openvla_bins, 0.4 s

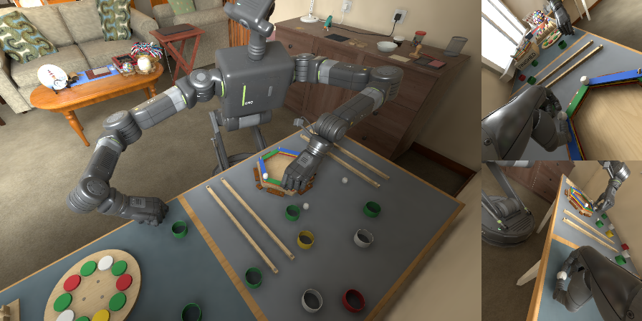R -272 188 727, 3 71 70, 94 -25 22, 5, tips 18 32 106, 18 60 107, 7 43 71, -10 41 63, -21 40 56. L 171 84 759, 1 73 69, 78 -43 45, 11, tips 17 -28 107, 17 -65 108, 7 -43 72, -10 -39 62, -22 -39 56. Base. Camera 637, -3 -71 -70

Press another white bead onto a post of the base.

128 128 128 128 128 128 0 128 129 128 128 127 127 128 128 126 128 128 126 128 128 126 127 120 122 131 129 127 11 128 124 128 128 132 128 128 128 129 128 127 131 128 127 129 128 128 128
